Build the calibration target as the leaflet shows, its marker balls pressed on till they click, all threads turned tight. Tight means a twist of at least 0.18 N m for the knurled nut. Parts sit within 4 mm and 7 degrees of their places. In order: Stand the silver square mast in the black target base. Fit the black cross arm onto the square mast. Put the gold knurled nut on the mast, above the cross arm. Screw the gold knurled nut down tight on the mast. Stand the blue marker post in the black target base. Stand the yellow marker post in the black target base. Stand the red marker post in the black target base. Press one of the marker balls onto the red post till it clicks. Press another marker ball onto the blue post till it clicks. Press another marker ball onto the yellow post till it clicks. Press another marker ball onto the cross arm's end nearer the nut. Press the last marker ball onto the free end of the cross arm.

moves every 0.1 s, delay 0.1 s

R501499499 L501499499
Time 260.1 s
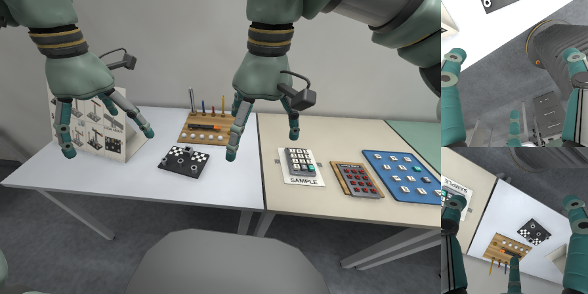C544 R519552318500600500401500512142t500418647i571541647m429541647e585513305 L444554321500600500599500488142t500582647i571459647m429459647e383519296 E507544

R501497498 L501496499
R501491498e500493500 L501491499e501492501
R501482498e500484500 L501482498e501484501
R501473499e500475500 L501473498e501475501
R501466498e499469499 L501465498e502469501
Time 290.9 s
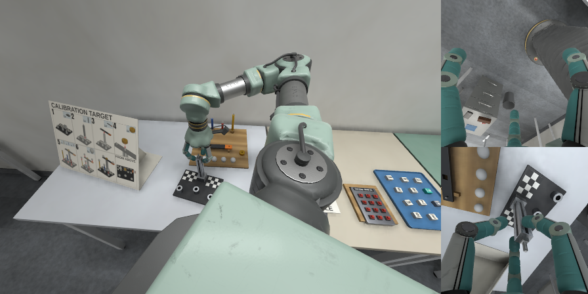C548 R483622350497600498471497404034t500477646i520512647m475514646e553552367 L394552216500600500552500585142t500582647i571459647m429459647e392518150 E441548

R500522555501493499500t500475500i522513500m478513500
R502526560501493499500m487508500
R506527561501493500500m496503500
R515528559502493500500t500497500
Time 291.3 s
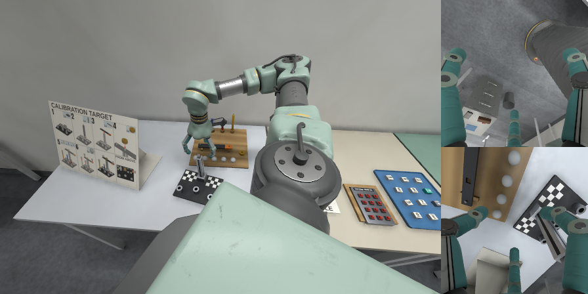C548 R483628366499600498479497402092t500447647i545526647m451528647e553553367 L394552216500600500552500585142t500582647i571459647m429459647e392518150 E441548

R524527554502493500500i502501500m501499500
R531526544502493500500
R532524532502493499500
R526521520501493499500
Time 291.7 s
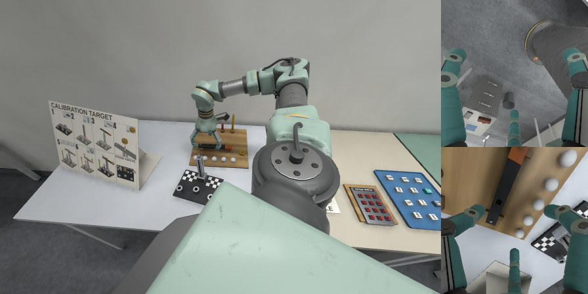C548 R489637383499600499486498401097t500444647i549528647m451528647e554555366 L394552216500600500552500585142t500582647i571459647m429459647e392518150 E441548

R517517510501494499500
R509511505
R504505501501498500500
hold
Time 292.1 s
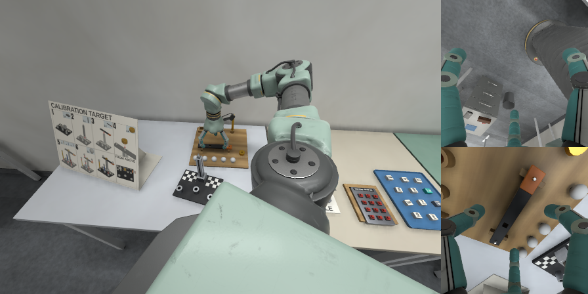C548 R495643388500600499493499400097t500444647i549528647m451528647e556556365 L394552216500600500552500585142t500582647i571459647m429459647e392518150 E441548

hold
hold
hold
hold
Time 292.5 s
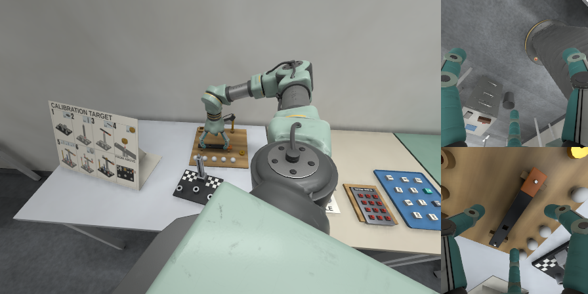C548 R496644389500600500493500400097t500444647i549528647m451528647e556556365 L394552216500600500552500585142t500582647i571459647m429459647e392518150 E441548

hold
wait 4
R499504498t500508500i493496500m507496500
R499510498t500512500i490494500m510494500
R499518497i490494500m510494500e488503504
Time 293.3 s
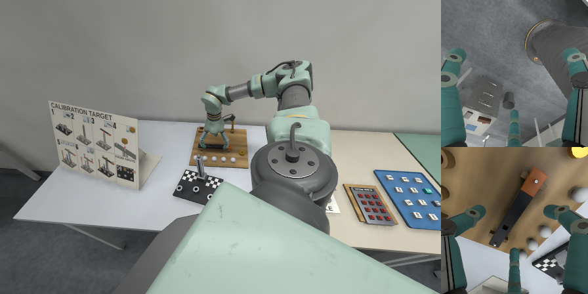C548 R495644388500600500493500400090t500448647i546527647m454527647e556556365 L394552216500600500552500585142t500582647i571459647m429459647e392518150 E441548

R499521498t500510500i490494500m510494500
R499519498t500511500i490494500m511494500
R499514499t500512500i489494500m511494500
R500508498t500513500i489494500m511494500
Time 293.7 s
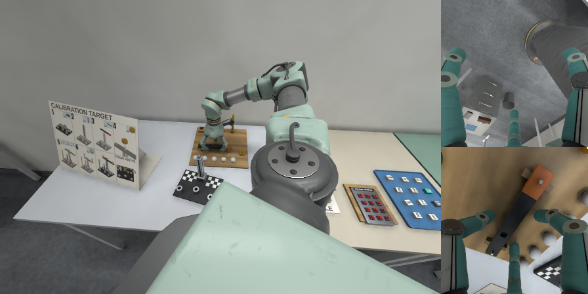C548 R495651388500600500493500400062t500462647i534520647m466519647e553557366 L394552216500600500552500585142t500582647i571459647m429459647e392518150 E441548

Rt500513500i489494500m511494500
Ri492495500
R501499499t500505498i494496498m506497498
Rt500506497i492495496m508495496
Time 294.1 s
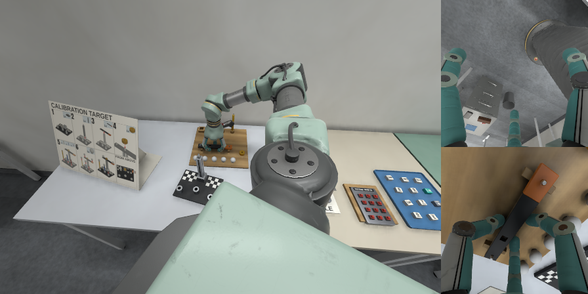C548 R495652388500600500493500400036t500475647i523513647m477513647e552558366 L394552216500600500552500585142t500582647i571459647m429459647e392518150 E441548

Rt500508496i490494495m510494495
Ri492495497m507494497
R500497499t500509497i495495498
R500492499t500510497i498495499m502495499
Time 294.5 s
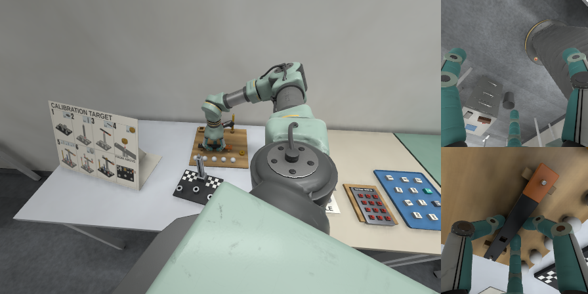C548 R495653388500600500493500400027t500476646i516512644m483512644e552558366 L394552216500600500552500585142t500582647i571459647m429459647e392518150 E441548

R500486498i498494499
R499476491500502500500m502494499
R498467482500503500500
R495457469500505500500t500509496i499493498m502493498
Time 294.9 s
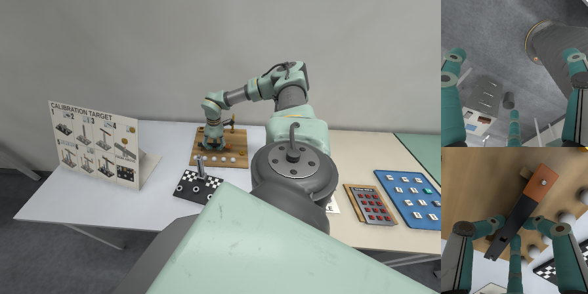C548 R495649387500600500493500400027t500476646i517512645m483512645e553557366 L394552216500600500552500585142t500582647i571459647m429459647e392518150 E441548

R494450458500506500500
R493446450500506500500
R493445446500506500500i499493498m501493498
R493445445500506500500
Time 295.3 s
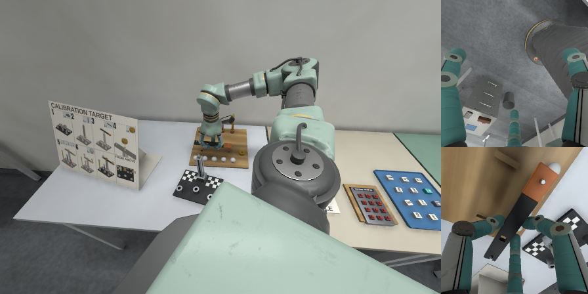C548 R493634375500600500487500401027t500476646i517511645m483511645e559554364 L394552216500600500552500585142t500582647i571459647m429459647e392518150 E441548

R492446444500506500500i500493499m500494499
R492446443500506500500
R492449443500506499500
R493456446500506499500
